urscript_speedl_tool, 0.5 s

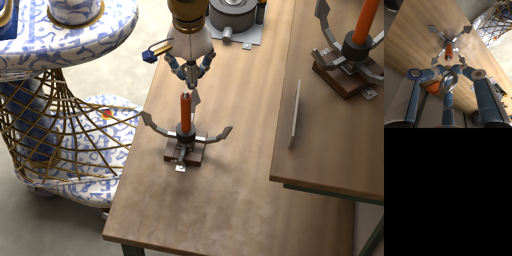R -1 865 749, 3 100 0, -7 1 100, 19, tips 0 -18 146, 15 8 146, -16 9 146. Base. Camera 1127, 0 81 58, 100 0 0

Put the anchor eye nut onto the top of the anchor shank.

speedl(in_tool([0.018, -0.008, 0.010, -0.01, 0.05, -0.08]), a=5)
rq_move(248)
set_thumb([0.000, 0.000, 0.000])
set_index([0.000, 0.000, 0.000])
set_middle([0.000, 0.000, 0.000])
set_base([0.000, 0.000, 0.000])
